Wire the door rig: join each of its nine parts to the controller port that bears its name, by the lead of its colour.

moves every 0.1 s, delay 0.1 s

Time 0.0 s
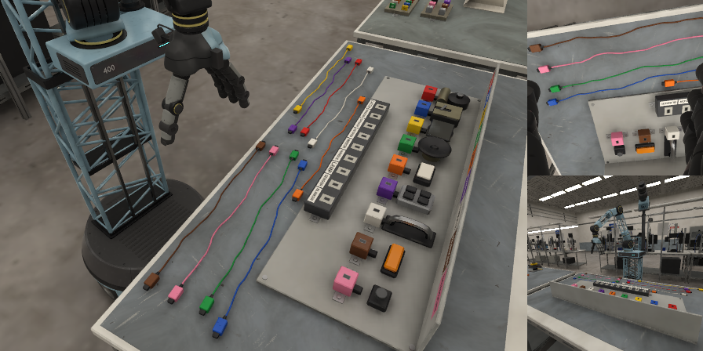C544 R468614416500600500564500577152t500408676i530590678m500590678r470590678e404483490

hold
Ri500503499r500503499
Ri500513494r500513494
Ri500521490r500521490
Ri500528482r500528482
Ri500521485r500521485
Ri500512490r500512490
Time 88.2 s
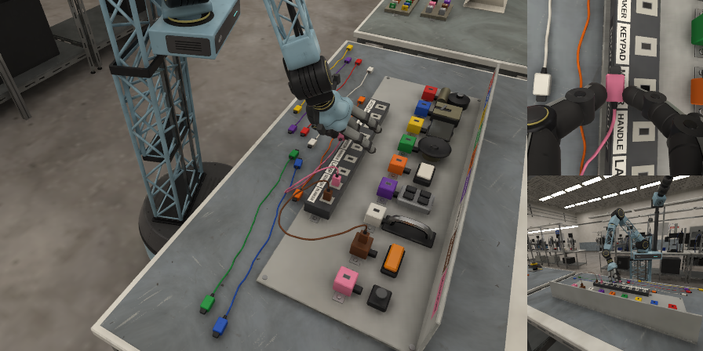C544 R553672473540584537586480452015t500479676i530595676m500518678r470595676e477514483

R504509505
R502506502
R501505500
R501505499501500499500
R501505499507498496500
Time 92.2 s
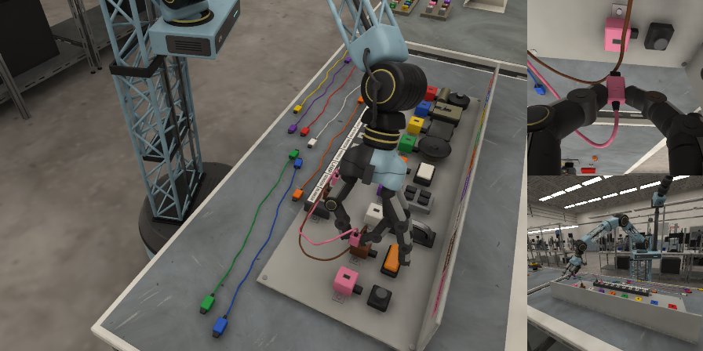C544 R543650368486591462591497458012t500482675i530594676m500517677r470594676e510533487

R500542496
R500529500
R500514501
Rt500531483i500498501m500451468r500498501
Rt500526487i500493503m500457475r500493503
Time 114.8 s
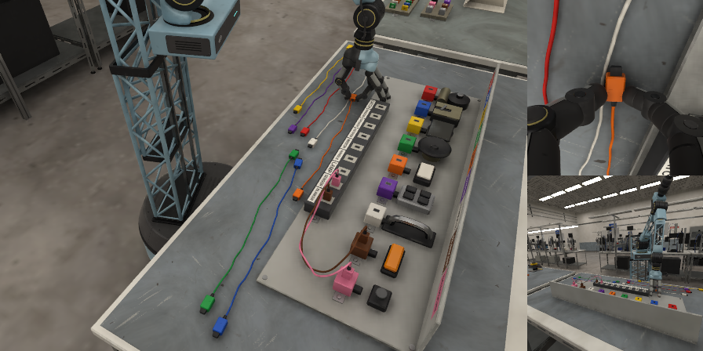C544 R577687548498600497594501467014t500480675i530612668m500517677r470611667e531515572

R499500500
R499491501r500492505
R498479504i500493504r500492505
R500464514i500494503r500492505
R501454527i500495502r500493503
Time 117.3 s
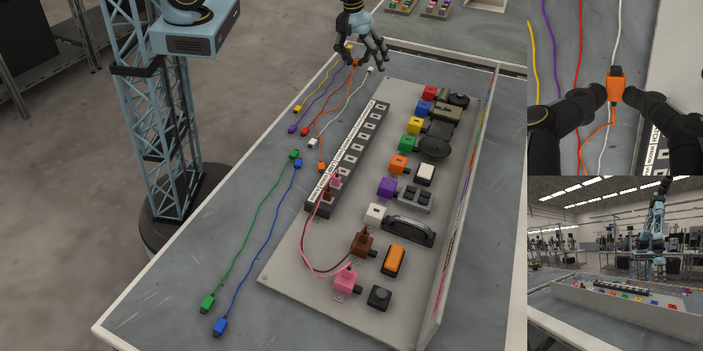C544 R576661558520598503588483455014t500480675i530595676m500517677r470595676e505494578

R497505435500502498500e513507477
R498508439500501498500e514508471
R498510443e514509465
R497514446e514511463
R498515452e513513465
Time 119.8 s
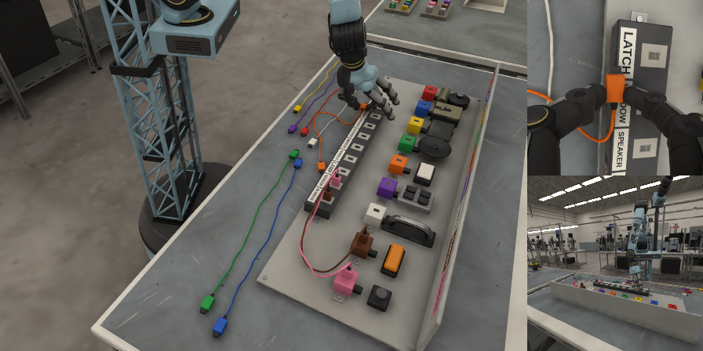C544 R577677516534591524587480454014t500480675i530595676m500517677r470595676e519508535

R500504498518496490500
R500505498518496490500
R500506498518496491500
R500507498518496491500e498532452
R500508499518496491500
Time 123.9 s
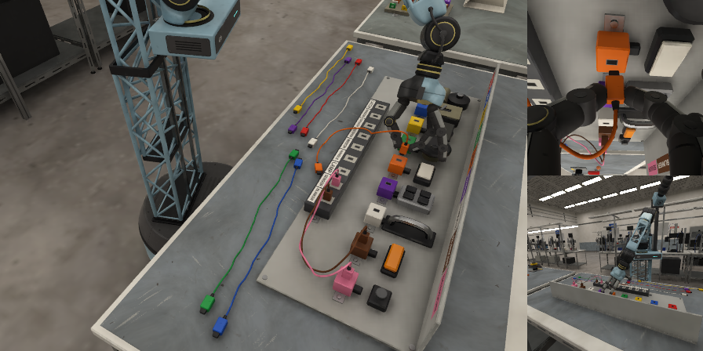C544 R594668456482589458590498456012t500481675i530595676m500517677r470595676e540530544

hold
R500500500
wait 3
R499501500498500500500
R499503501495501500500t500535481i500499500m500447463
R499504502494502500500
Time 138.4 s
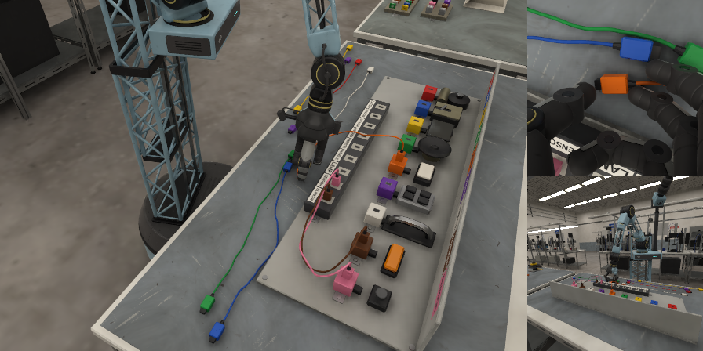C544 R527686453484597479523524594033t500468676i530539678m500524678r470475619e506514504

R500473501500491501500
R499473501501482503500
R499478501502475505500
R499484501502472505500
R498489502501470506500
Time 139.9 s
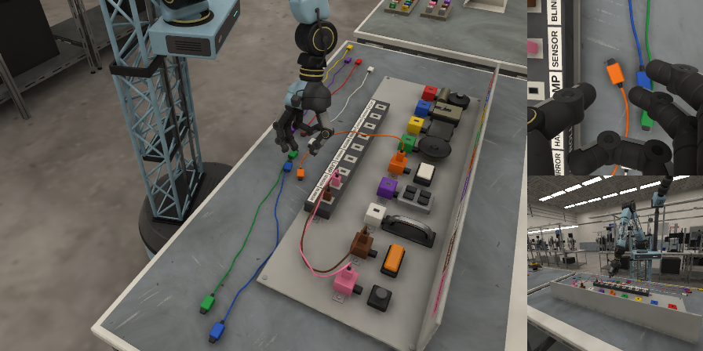C544 R526670458494594466411510544033t500468676i530539678m500524678r470475619e491500511

R499511502498477507500
R500512501499485505500
R499512501499492503500
R499508501500496501500
hold
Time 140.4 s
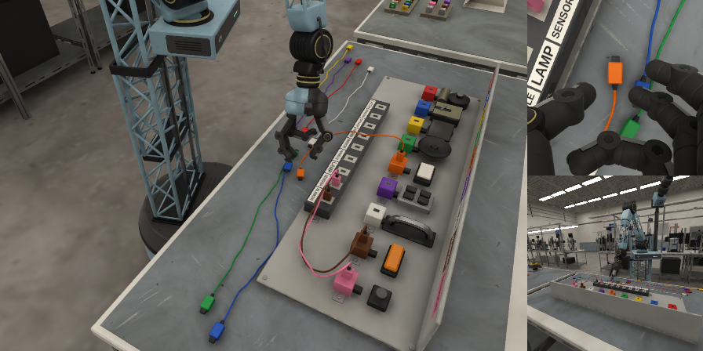C544 R525676458496593463401500511033t500468676i530539678m500524678r470475619e498504511

hold
hold
Rt500502500i500535503m500502500r500512528
Rt500501500i500586479m500500499r500572563
Rt500504499i500579480m500495498r500647535
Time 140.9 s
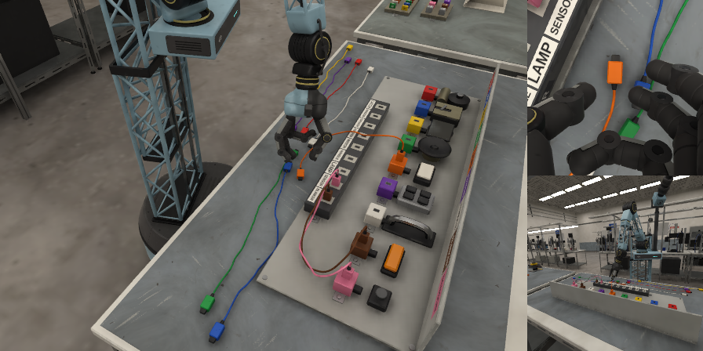C544 R525677459496593463400500509033t500468676i530539678m500524678r470475620e498504511

Rt500501500i500553476m500501500r500639509
Rt500501500m500500501
Rt500502500m500504501r500529482
R500501499i500502498r500508493
R499505495500500499500t500502500
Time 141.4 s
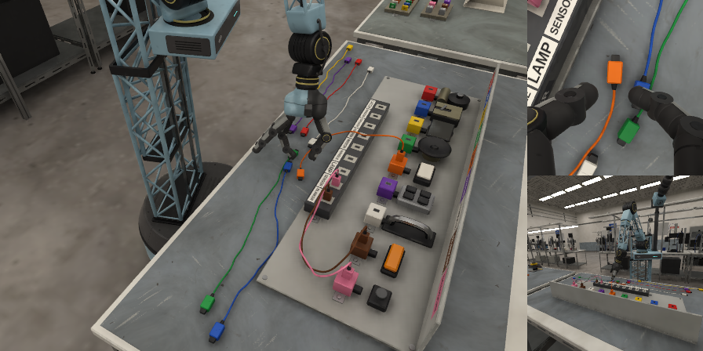C544 R525677459496593463400500509031t500470676i530624658m500525678r470622659e498504511

R499511490499500499500
R499516489499500499500r500503497
R499518492499500499500
R499516495
R499513498500500499500
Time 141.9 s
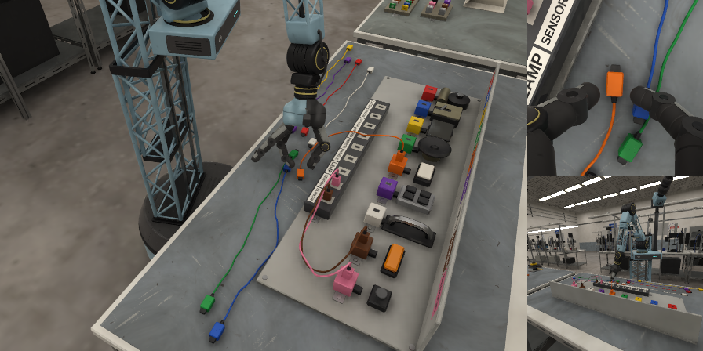C544 R525683455498593462400501509031t500472676i530624657m500526678r470622660e502509508

R500509500
R500507500
hold
Rm500501501
hold
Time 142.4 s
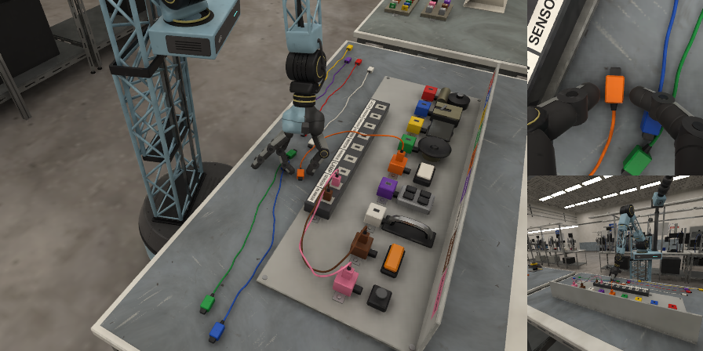C544 R524687454498593462400502509030t500472675i530624657m500526677r470622659e503512504

hold
Rt500503500m500498500r500503498
Rt500504500m500496500
Rt500504500
Rt500504500m500496500
Rt500504500m500496500
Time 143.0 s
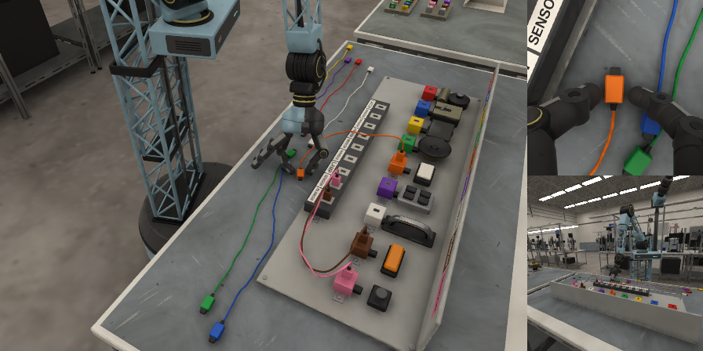C544 R524687454498593462400502509025t500474676i530624657m500523678r470624657e503512504

Rt500504500m500496500
Rt500504500m500496500
Rt500504500m500496500
Rt500501500m500499500
Rt500504498i500498502m500493497r500498502
Rt500509497i500494505m500486495r500493506
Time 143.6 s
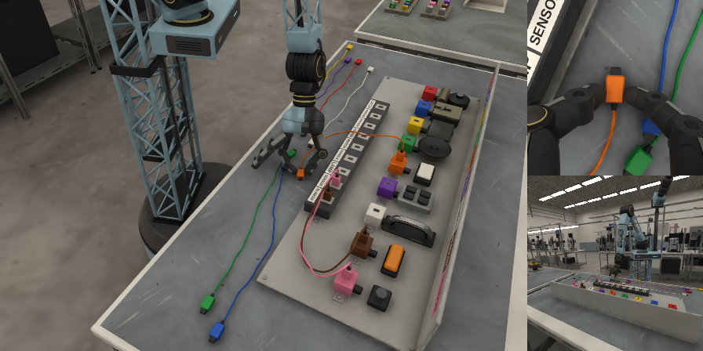C544 R525687454499593462400502509017t500478676i530624657m500519678r470625657e503512504

Rt500512495i500493506m500482492
Ri500492506r500492506
Rt500512496i500492506r500492506
Rt500511497i500492506m500486495r500492506
Rt500512496i500492505m500484494r500492505
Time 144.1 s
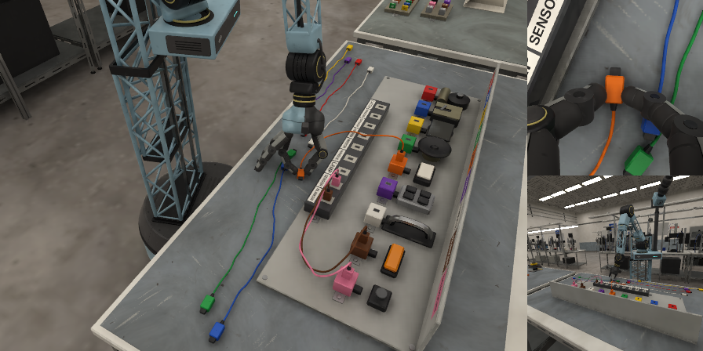C544 R525687454499593462400502509014t500479675i530614665m500517677r470614665e503512504

Ri500492505r500492505
Ri500492505r500492505
Ri500492505r500492505
R500495501i500492505r500492505
R501485501i500492504r500492505
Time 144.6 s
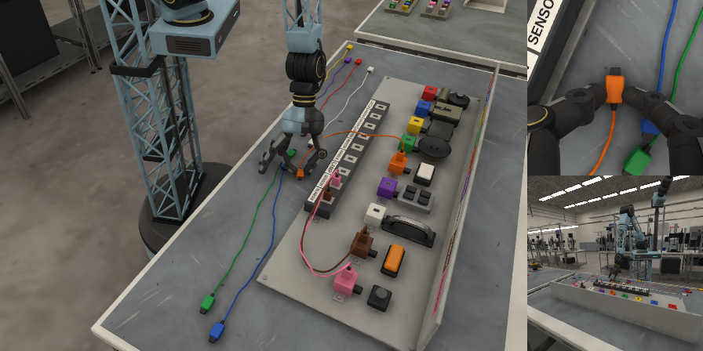C544 R524687454498593462400502509014t500479675i530604672m500517677r470608669e503512504

R501477501500502500500i500494503m500483493r500492505e493483517
R501476502500506500500t500508497i500496502m500489496r500494503e490484514
R501479504500508501500t500505498i500497501m500494498r500496502e486487506
R502481504500509502500m500493497r500499500e482489500
R501482504500513502500r500499500e482492495
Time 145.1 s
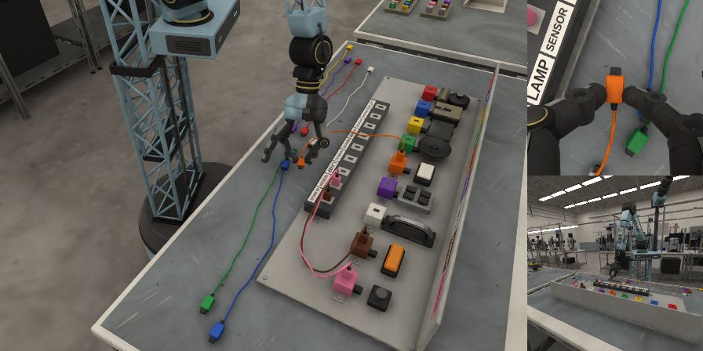C544 R525677456494593463401501517015t500479675i530595676m500518677r470597676e499505510

R502486504501521501500t500506498m500490497e485497489
R503490504501528501500t500508497m500488496r500497501e492502488
R503492503501532502500t500509497m500486495e498506489
R503493503501533502500t500510496m500485494
R502494503501533501500t500511496m500483494
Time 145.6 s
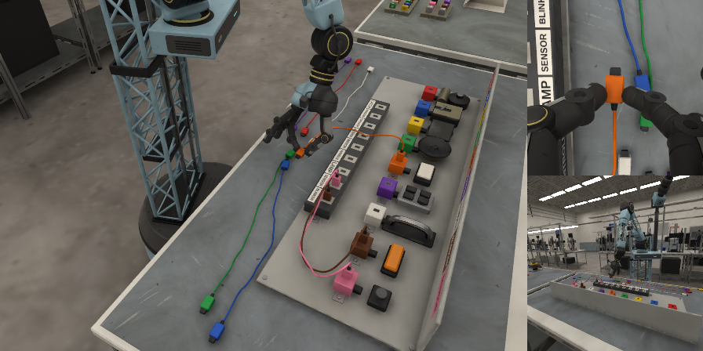C544 R525670458477592470418498557014t500479675i530594676m500517677r470595676e493504506

R502494502501533501500m500483493
R502494502501533501500t500512496
R502494502502533501500
R502495502502533500500
R502495502501532500500
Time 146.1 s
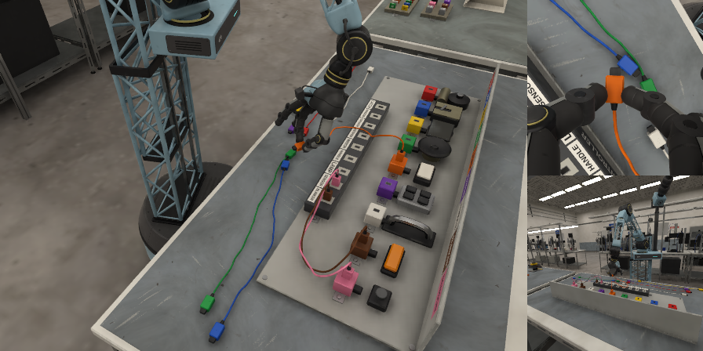C544 R526667460463593490464496593014t500480675i530594676m500517677r470595676e495508502

R501495503501532501500
R501495503502532500500
R500495503502533500500
R499495503502533500500
R500496504502533500500
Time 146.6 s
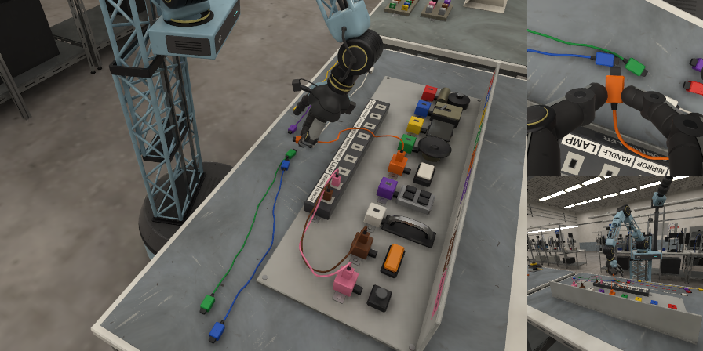C544 R527665462464592514522493597014t500480675i530594676m500517677r470595676e493511497

R500496503501532499500
R499496504501532499500
R499496505501533499500
R498496505501533499500
R498496505501532498500
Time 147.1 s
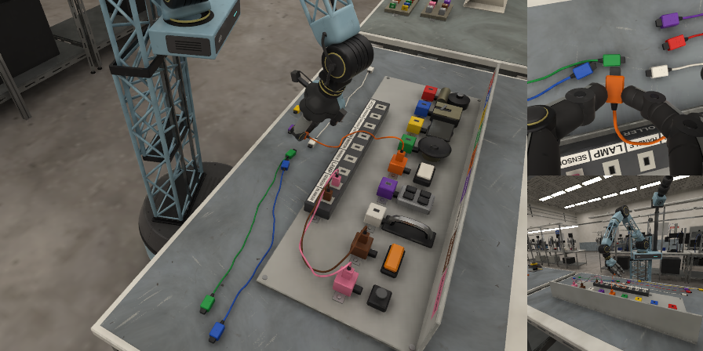C544 R527663465479592533572492569014t500480675i530594676m500517677r470595676e489510494

R498497505501532498500
R499497506502533498500
R499497506502533498500
R499497506501532498500
R499498506501532499500
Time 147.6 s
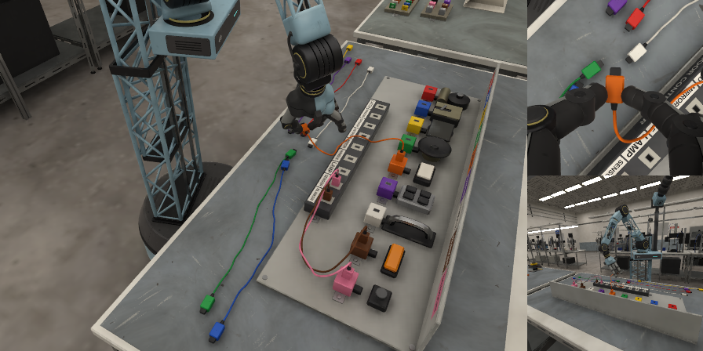C544 R527661468504592540598489517014t500480675i530594676m500517677r470595676e480506494

R501498507502532498500
R503498509503533497500
R509501510504530496500
R525508511507523493500
R539516509508514490500
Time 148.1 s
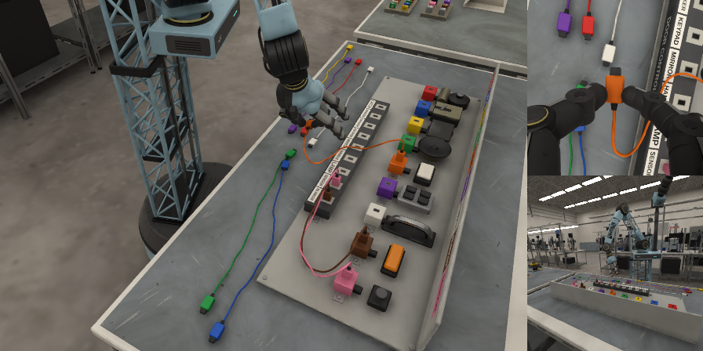C544 R529660471526590535593486466014t500480675i530594676m500517677r470595676e472501496

R545522500505507492500
R542522495
R533517494
R521511495499500499500
R509505497
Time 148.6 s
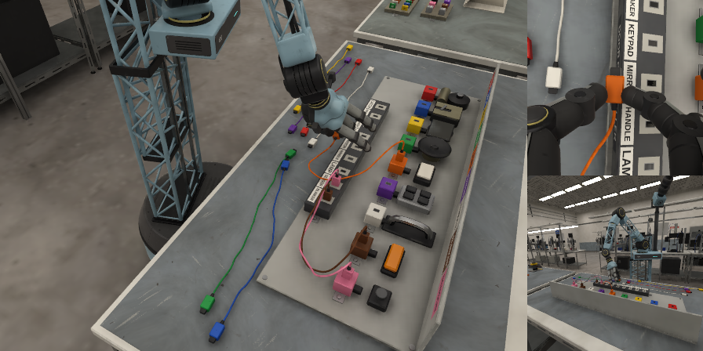C544 R549670472539584538586481453014t500480675i530594676m500517677r470595676e477512485

Rm500484494
Rt500507497m500490496r500499500
Rt500505498m500494498
R500500501
R503502504499501500500r500501500
R506504507i500501500
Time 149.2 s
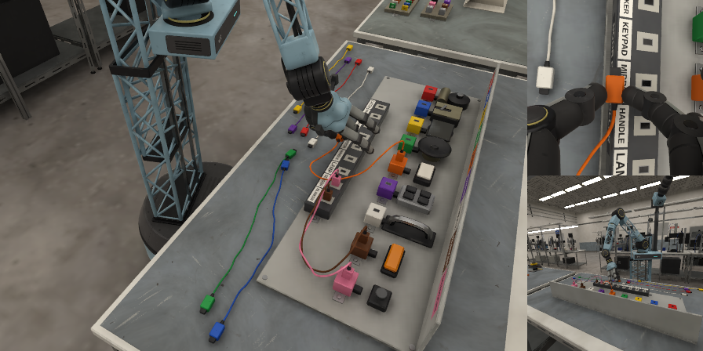C544 R552671471540584537586480453015t500479676i530594676m500517678r470594676e478513484

R507507509499501501500
R506508508499501501500
R505508505499501500500
R502506502
R501505499
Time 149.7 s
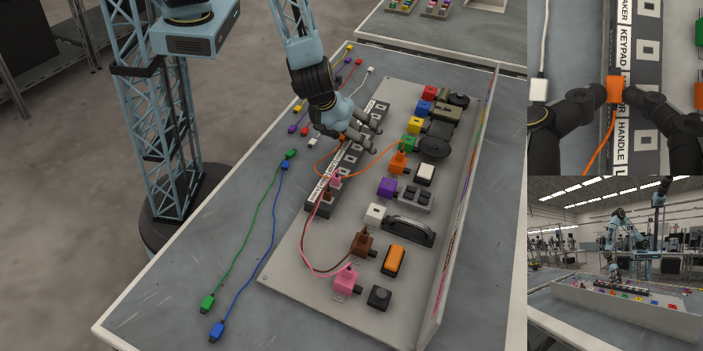C544 R555674474540585535585480452015t500479676i530595676m500517678r470595676e481515484

R501505499501500499500t500502500i500502499r500503498
R501505499506498496500i500505497r500506497
R501506498512497493500i500508496r500508496
R501507497515497492500t500503499i500509495r500509496e489530469
R502507497515497491500t500504499i500508496r500508496
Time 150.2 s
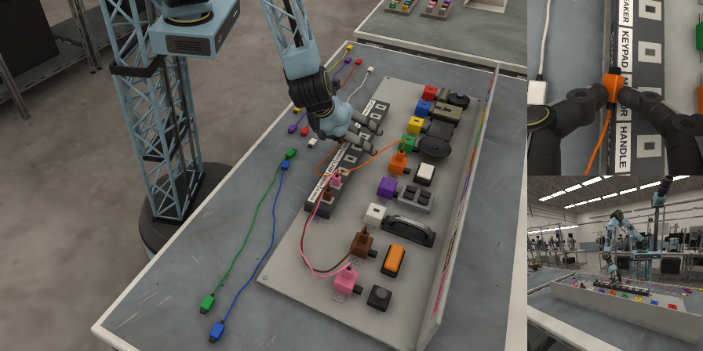C544 R555676474543580542585480452008t500481675i530599674m500512675r470600674e478520478

R503507498514497491500i500507496m500500501r500507496
R503507498515497491500t500506498i500506496r500506496
R503506498515497491500i500505497m500501501
R503507498515497491500t500508497r500504498
R503508499515497491500t500509497m500499500r500501499
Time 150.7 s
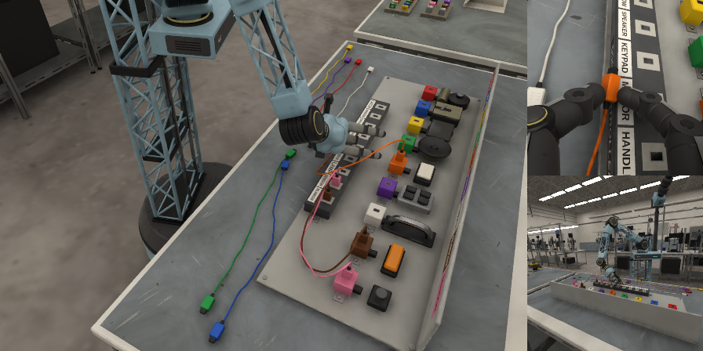C544 R555678474549562561585480451011t500478676i530609669m500512676r470609669e473536463

R504508499513497492500i500498501m500496499r500498501
R504507500i500497502m500494499r500499500
R504505501502500498500t500510496i500496502m500493498r500496502
R504505501500500500500t500511496i500495503m500492498r500495503
Rt500512496i500495503m500492497r500494504
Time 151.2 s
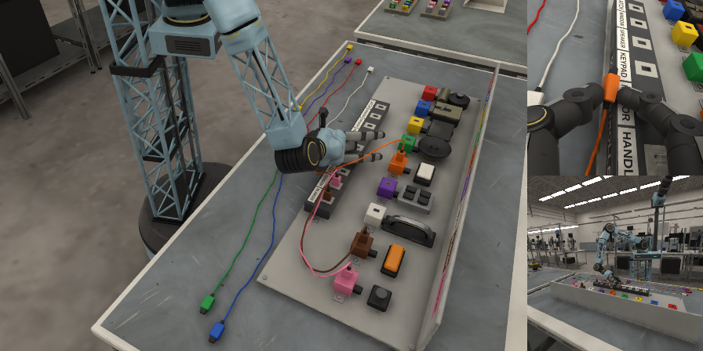C544 R555678474553542574585479451011t500477676i530609669m500511675r470610668e469549455

Rt500513496i500495503m500491497r500494503
Rt500514495i500495503m500490496r500495503
R503504500t500515495i500494503m500489496r500494503
R502501500i500494503m500488496r500495503
R501496500
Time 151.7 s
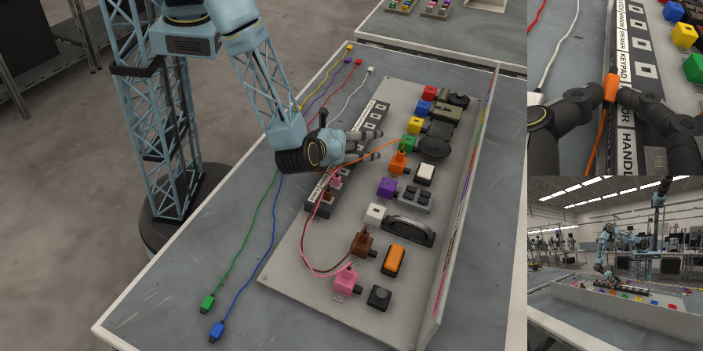C544 R555678474552542574585479452011t500477676i530603673m500511675r470602673e469550455

R499488500i500496502r500496502
R498481500
R497482499t500512496i500497501m500489495r500497501
R497488500t500506498i500497501m500493497r500497501
Rt500504499i500498501m500495498r500498501
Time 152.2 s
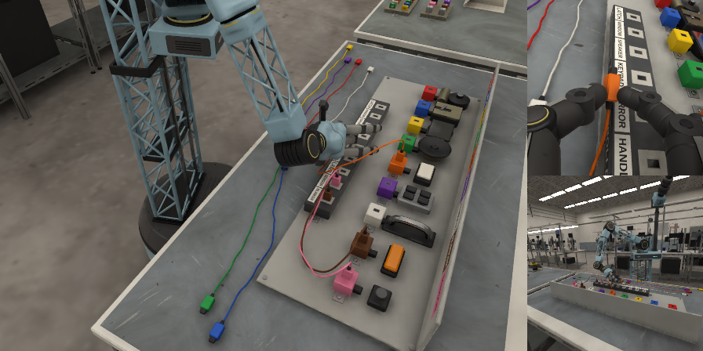C544 R554673474552543574585479451009t500480676i530596676m500512676r470596676e468544457

hold
Ri500501500m500494497r500501500
Rt500506498m500493497
hold
R501500500498500501500
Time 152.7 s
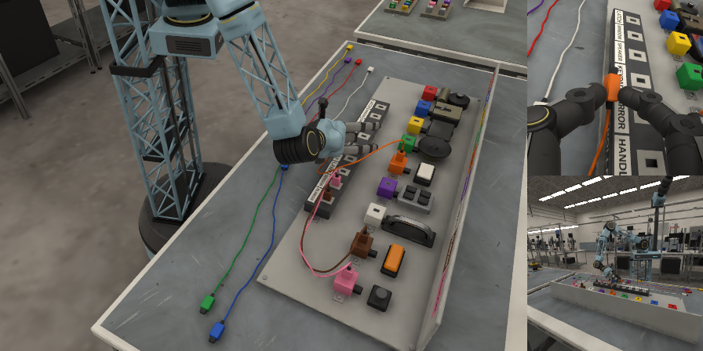C544 R554671474552542574585480451010t500479676i530595676m500513677r470595676e467543458

R502501500495500503500
R502501501491499505500
R502502501487498507500
R502501500485498507500m500491497
R503501500486499507500t500507498m500489496
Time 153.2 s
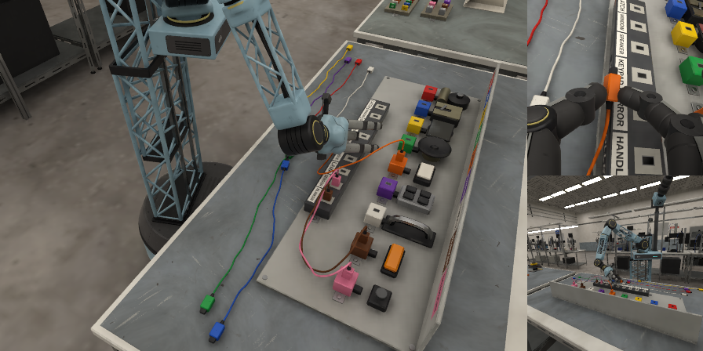C544 R554672474549554569587480455010t500479676i530595676m500513676r470595676e471537462

R502501501488499506500t500509497m500487495
R501502501491498505500t500510497m500486494
R502504500494499504500t500511496i500499500m500484493r500499500
R502506500t500507498m500490496
R501507500
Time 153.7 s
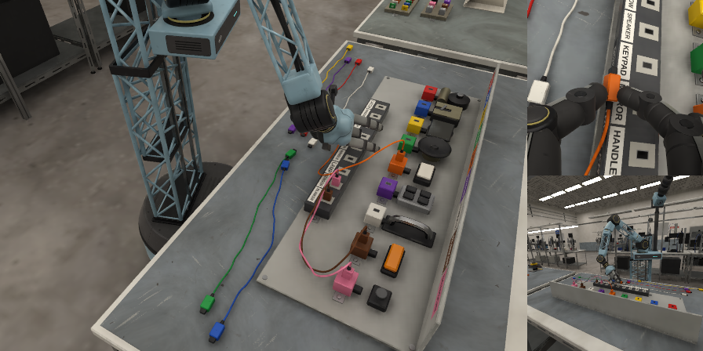C544 R555674474541570559590480460009t500480676i530595676m500512676r470595676e477528471

R500506499m500489495
R501508498505499498500t500509497m500487494
R503509499510497495500t500510496m500485493
R502509498513497494500t500512496m500484493e497535476
R501508499514497493500m500483492e497537476
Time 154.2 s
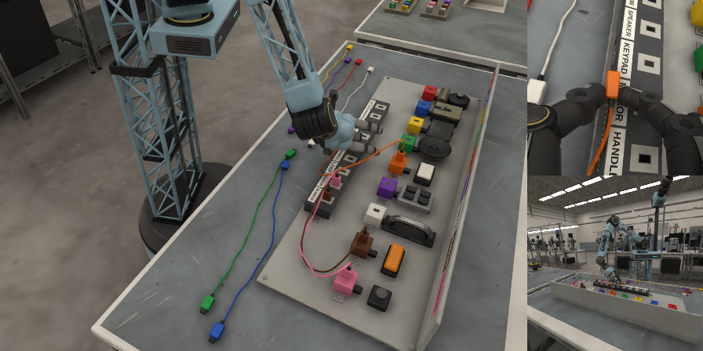C544 R556676474541567562590481461009t500479676i530594676m500512676r470594676e477533467

R501508500515497493500
R501508500514497494500m500484493
R501507500510498496500
Rt500514495m500486495
hold
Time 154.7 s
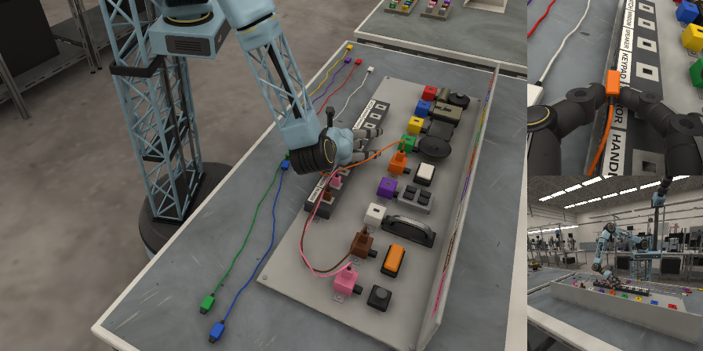C544 R556678473544545578590480461008t500479676i530594676m500511675r470594676e476550457

hold
hold
hold
R500495502
R499484502499500501500t500523489i500504498m500473486r500504498
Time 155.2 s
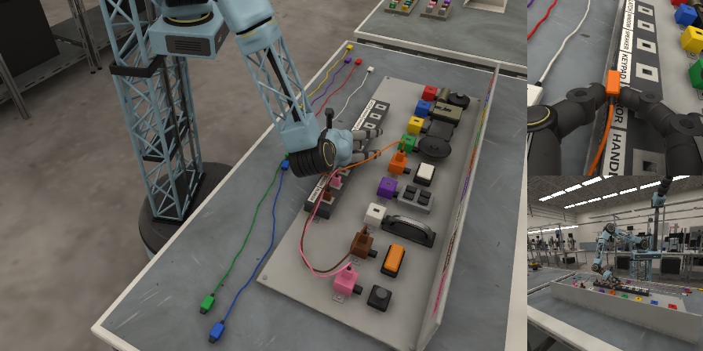C544 R556678473544544578590480461008t500480676i530594676m500511675r470594676e475551456

R499471497495500503500t500532482m500459473
R499465489489500505500t500527486i500501500m500464478r500501500
R500470487481500507500t500522490i500495502m500471485r500495502e492449528
R500479490474500508500t500523489i500496502m500468482r500496502e483448529
R498485491471501509500t500527487m500463478e489448535
